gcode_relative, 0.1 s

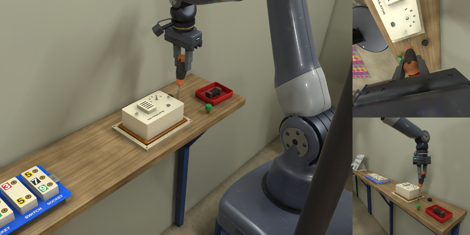R 552 -55 173, 2 -8 -100, 99 13 1, 32. Base. Camera -242 671 720, 61 -55 -57, -64 -76 4

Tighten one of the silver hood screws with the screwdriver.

G91 G1 X-0.3 Y5.5 Z-0.3 A1.3 B0.1 C-0.4 S31.1
